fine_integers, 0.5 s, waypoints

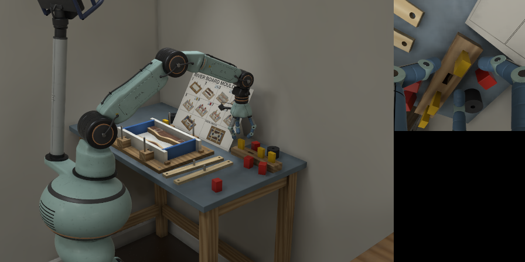R 605 -116 101, 1 0 -100, 100 -1 1, 56, tips 0 -36 146, 31 18 146, -31 18 146. Base. Camera -866 -1520 931, 61 70 -37, 75 -66 0
60477,-11595,10132,22368,22053,111,5606,0,-3575,14621,3131,1840,14628,-3123,1795,14636,0,0,0

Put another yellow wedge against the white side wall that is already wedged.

60514,-11734,9696,22347,22033,23,4811,0,-3175,14621,2731,1640,14628,-2723,1595,14636,4,-1,0
